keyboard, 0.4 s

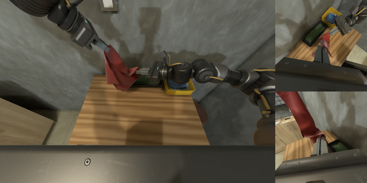R 5 345 372, -89 28 36, 36 -7 93, 2. L -117 208 349, 48 82 32, 46 7 -89, 2. Base. Head 0 55. Camera 603, 0 82 57, 100 0 0

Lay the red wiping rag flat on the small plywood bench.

R> d29 r33 s8 k3 q5 l13 x2 L> a9 f32 i1 e5 l10 x2
